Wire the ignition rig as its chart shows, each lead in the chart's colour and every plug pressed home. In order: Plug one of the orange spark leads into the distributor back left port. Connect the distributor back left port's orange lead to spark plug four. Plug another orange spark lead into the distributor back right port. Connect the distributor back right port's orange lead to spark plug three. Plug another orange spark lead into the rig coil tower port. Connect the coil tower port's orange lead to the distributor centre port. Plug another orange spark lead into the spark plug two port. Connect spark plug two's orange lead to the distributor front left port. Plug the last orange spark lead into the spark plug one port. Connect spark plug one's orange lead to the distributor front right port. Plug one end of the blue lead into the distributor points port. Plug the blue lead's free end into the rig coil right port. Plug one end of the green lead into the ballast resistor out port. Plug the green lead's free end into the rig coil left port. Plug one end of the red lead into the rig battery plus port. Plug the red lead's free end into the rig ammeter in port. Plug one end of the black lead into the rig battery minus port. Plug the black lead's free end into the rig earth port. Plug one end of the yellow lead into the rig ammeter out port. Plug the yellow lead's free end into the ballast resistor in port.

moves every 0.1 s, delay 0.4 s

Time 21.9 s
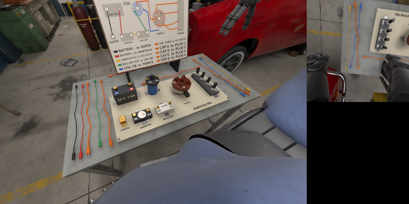C552 R621552430500600499409500458152t500408677i515590678m485590678e633452319

R499498498
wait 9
R500497499
R500495499e501500504
R499492498e501496504
R499488498e501492504
R499484498e500489504
R499481499e500485504
R499477499e500482504
R500475498e500480504
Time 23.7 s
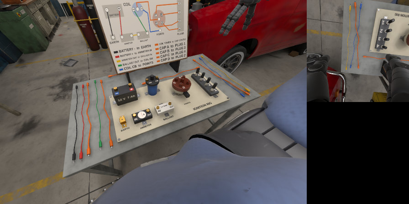C552 R621552430500600499409500458152t500408677i515590678m485590678e633452319

R500472498e499479504
R499472498e499479504
R499473499e499479504
R499475498e499480504
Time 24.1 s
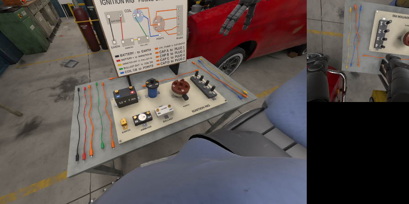C552 R621552430500600499409500458152t500408677i515590678m485590678e632452319

R499478498e500482504
R499478498e500482504
R500477499e500481505
R500475499e500481505
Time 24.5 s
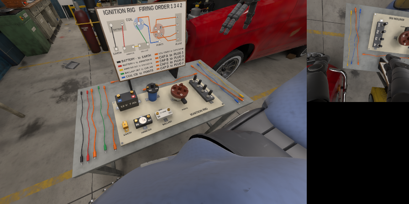C552 R621550430500600499409500458152t500408677i515590678m485590678e632452319

R499477498e501481504
R499477498e501481504
R499477498e501481505
R499475498e500480505
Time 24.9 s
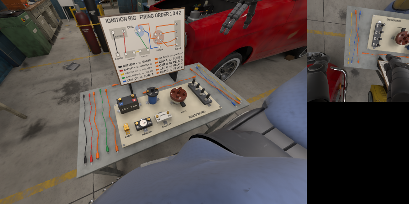C552 R621550430500600499409500458152t500408677i515590678m485590678e632451319

R499475498e500480504
R499476498e500480504
R499475498e500480505
R500476498e500481505
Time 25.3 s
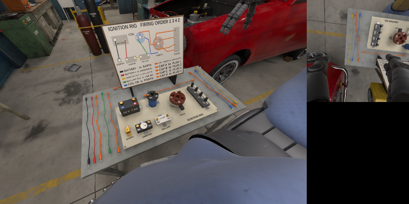C552 R621550430500600499409500458152t500408677i515590678m485590678e632452319

R500477499e500481505
R499477498e500481505
R499476498e500481505
R499477498e501482505
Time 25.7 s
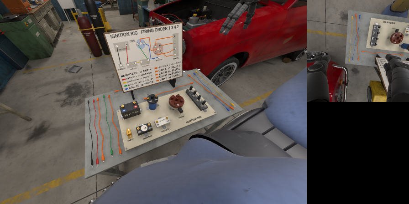C552 R621550430500600499409500458152t500408677i515590678m485590678e632451319

R499476498e500481505
R499475498e499480505
R499476498e500481505
R499477498e500481505
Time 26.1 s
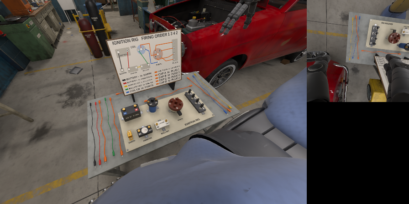C552 R621550430500600499409500458152t500408677i515590678m485590678e632451318

R499477498e500481505
R500476498e500481505
R499477498e501481505
R499475498e500480505
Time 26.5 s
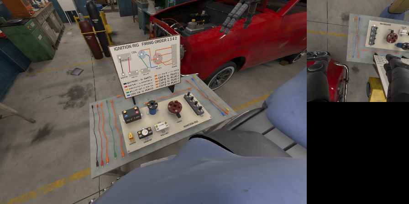C552 R621550430500600499409500458152t500408677i515590678m485590678e632451318

R499474498e499480505
R499477498e500482505
R499478498e500482505
R499478498e500482505
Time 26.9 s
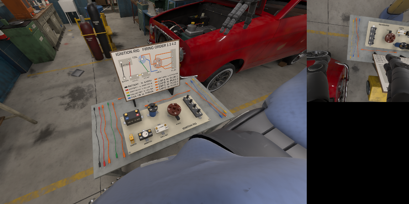C552 R621550430500600499409500458152t500408677i515590678m485590678e632452318

R500477498e500482505
R499477498e500482505
R499480498e501483505
R499483498e502484506
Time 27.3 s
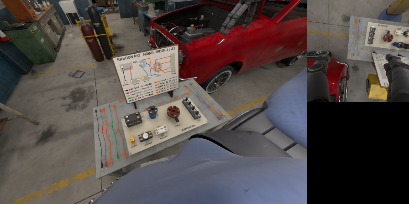C552 R621550430500600499409500458152t500408677i515590678m485590678e632452318

R499486498e502488506
R499489498e501494505
Re500498505
hold
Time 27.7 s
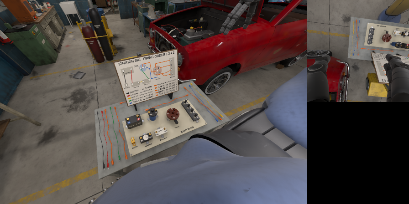C552 R621551430500600499409500458152t500408677i515590678m485590678e632452318

hold
hold
hold
R500506497501503503500t500506500i500494500m500494500
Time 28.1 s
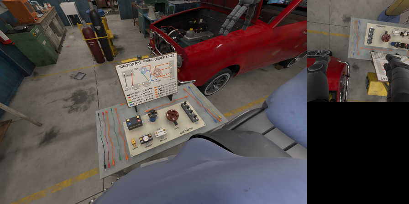C552 R621552430500600499409500458152t500408677i515590678m485590678e632452319

R500516496502506507500t500512500i500488500m500488500
R502530494504510511500t500511500i500489500m500489500e545539489
R503540493506513514500t500509499i500490499m500490499e551544481
R502545493507515515500t500507499i500490499m500490499e547541475
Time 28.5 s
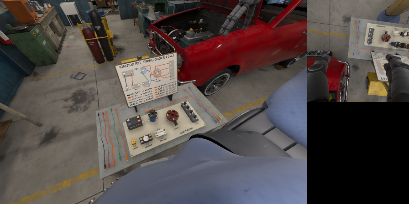C552 R621552430500600499409500458152t500408677i515590678m485590678e632452319

R499545493507515514500t500506500i500489500m500489500e539535474
R496543493507514512500t500506500i500488500m500488500e533532475
R496538493507512510500t500507500i500488500m500488500e532536478
R498536494506511509500t500508500i500488500m500488500e533542480
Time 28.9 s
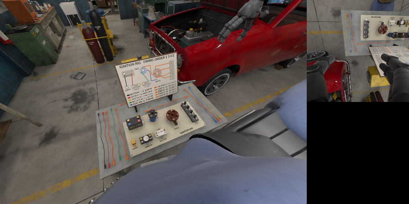C552 R621566428484599507405487472130t500422677i515575678m485575678e648465313

R499539495506511508500t500508500i500488500m500488500e531545483
R499545495506512507500t500508500i500488500m500488500e527543484
R497550494506512507500t500509500i500488495m500488495e522538486
R495555494506513506500t500510500i500488489m500488489
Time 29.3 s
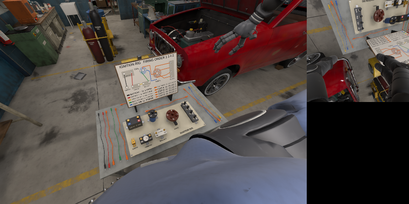C552 R620584427471594519404473488107t500431677i515560678m485560678e662478302

R494559495506513505500t500510500i500487483m500487483
R492562497505513503500t500510499i500489487m500489487
R492562499504513502500t500512492i500490493m500490493
R490563500503513500500t500512487i500490498m500490498
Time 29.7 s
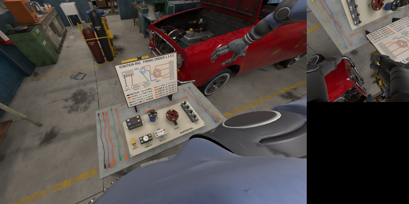C552 R619604426466588532407463502081t500441677i515544675m485544675e673495295

R489563502501512499500t500512484i500495500m500495500
R487562504499512498500t500511489i500495500m500495500
R486560506498513497500t500508495
R485557508496513496500t500506499
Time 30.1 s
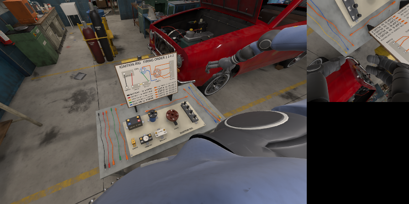C552 R615630426468585543411458517052t500456672i515530660m485530660e677507296

R484555509494514496500t500505500
R484552511491515495500t500506500
R484549511489516495500t500505499i500499499m500499499
R485544512487517495500t500501500i500499500m500499500
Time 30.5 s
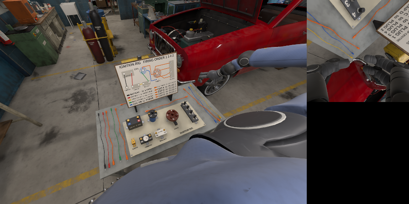C552 R610656429478586546414461533033t500469659i515524660m485524660e678522308

R485541513486518496500t500500499i500498499m500498499
R486539514484518497500t500500501i500500501m500500501
R487540513483519498500t500501500i500501500m500501500
R488539512483519499500
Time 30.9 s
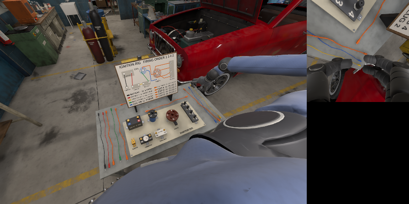C552 R604678434491593537422471555026t500475658i515523660m485523660e674546324

R489537510485518500500e457548538
R493532507488514500500
R496526504492509500500
R498521500496505500500
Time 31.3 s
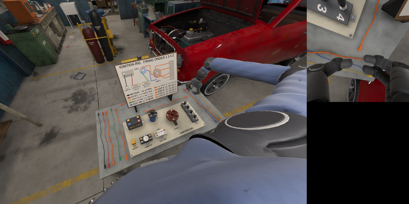C552 R598695440500599517438487578025t500475659i515523660m485523660e662573341

R500514499498503499500
R501506499
hold
hold
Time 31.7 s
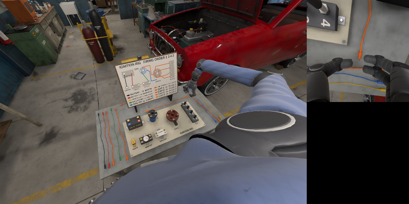C552 R596709443499600501453499588025t500476658i515523660m485523660e648588352

hold
hold
hold
hold
R500497498
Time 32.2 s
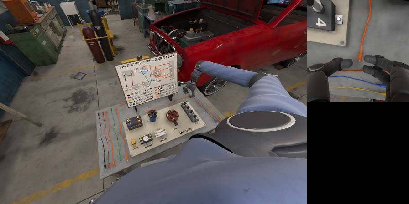C552 R596712443500600500454500589026t500476658i515523660m485523660e645592354

hold
R499497498
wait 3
R494510500501503501500
R488522501501506501500
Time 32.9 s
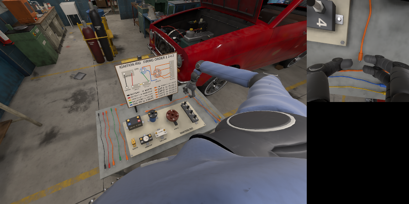C552 R596711443500600500454500589026t500476658i515523660m485523660e646591354

R489527500500505500500
R495522500500503500500
R499517499
R500512498
hold
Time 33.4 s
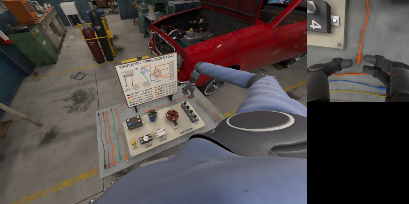C552 R593716444499600500458499591026t500476658i515523660m485523660e644594354

Ri500500501m500500501
R499503498t500499501
hold
Rt500499502m500500502
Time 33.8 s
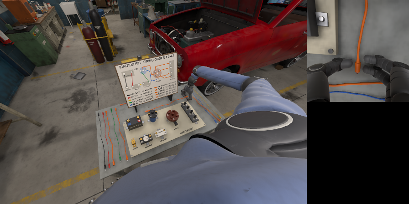C552 R592724444499600500461500592025t500476658i515523659m485523659e641599355

Ri500500502
Rt500503501i500497501m500497501
R500502498t500504501i500496501m500496501
R500501499i500495501m500496501
Rt500503501i500496501m500496501
R500501498t500503500i500495500m500496500
Ri500495500m500495500
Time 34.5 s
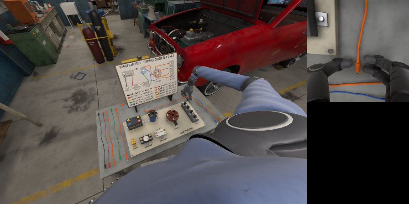C552 R592724445499600501461499592024t500476658i515522660m485522660e641599356

Rt500503500i500495500m500495500
Rt500498501i500496501m500501501
Ri500496501
Rt500501500i500499500m500499500
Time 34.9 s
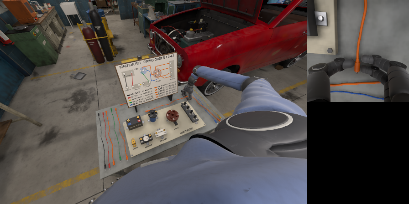C552 R593724445499600500461499592014t500481658i515517660m485517660e641599355

Rt500505498i500498498m500495498
Rt500509496i500495497m500493497
Rm500493497
hold
